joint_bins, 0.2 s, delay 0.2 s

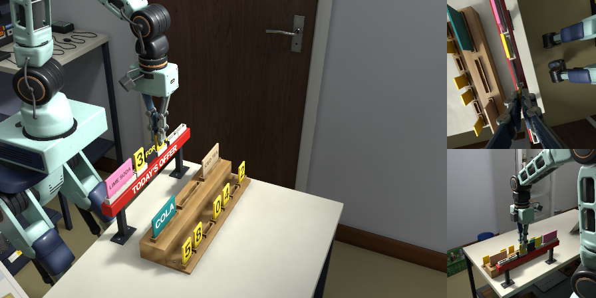R joints -18 2 -20 117 1 61 87, 398 -14 181, 0 0 -100, -100 0 0, 4. Torso joints 331. Camera 933 -853 783, -33 77 -55, 92 40 1

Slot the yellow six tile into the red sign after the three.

128 128 128 128 128 128 128 35 128
